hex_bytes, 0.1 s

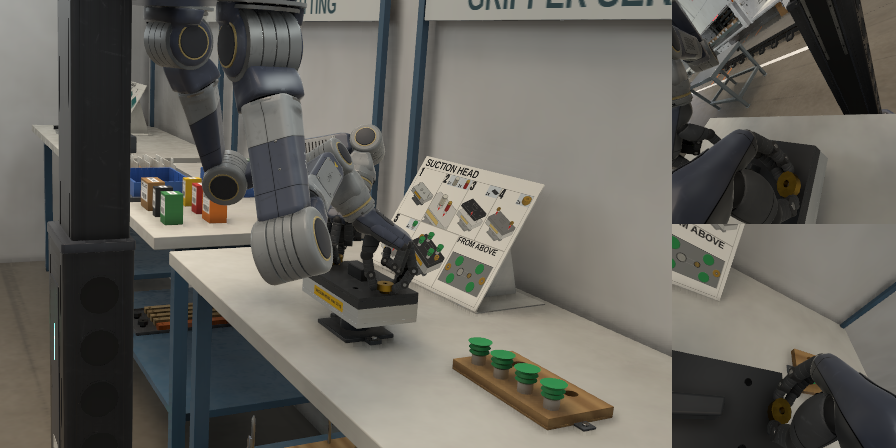R 111 394 1372, 0 100 1, 100 0 2, 21, tips 15 26 125, 24 62 125, 6 63 125, -10 43 56, -22 42 51. L 24 394 1548, 0 100 0, 33 0 94, 22, tips 14 -29 124, 23 -66 125, 6 -65 125, -10 -43 56, -22 -42 51. Base. Camera 514, 1 21 98, 100 -6 0

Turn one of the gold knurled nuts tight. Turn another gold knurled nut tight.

7FF7FB7FE800800800EE28008008008008008008008008008008008008008008008047FD7FE800800800ECB800800800800800800800800800800800800800800800800800800
